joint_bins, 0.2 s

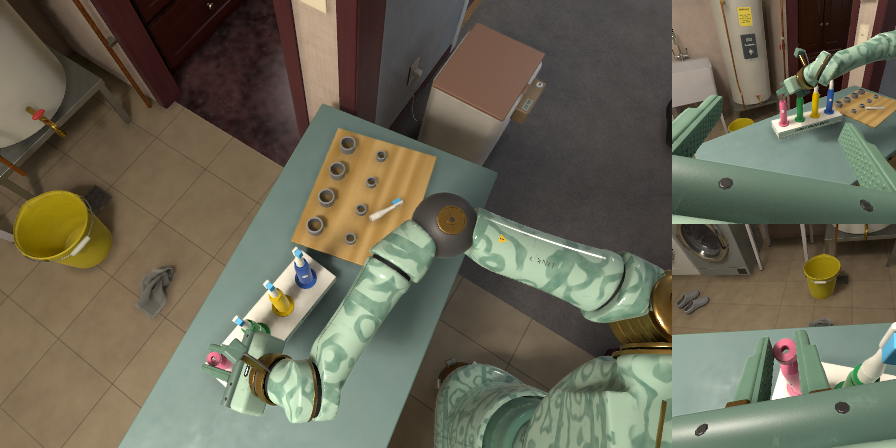R joints 106 21 -102 84 63 -82 -70, 711 -120 1042, 82 -13 -55, -16 -99 0, 21. L joints 15 62 24 136 -89 54 -42, 427 233 1208, 60 -79 -7, -78 -57 -28, 110. Torso joints 291. Base. Camera 487 -94 1781, 7 -35 -93, -99 -11 -3

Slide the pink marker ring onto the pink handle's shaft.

126 128 127 129 126 129 129 1 128 128 128 128 128 128 128 255 128 128 128 128
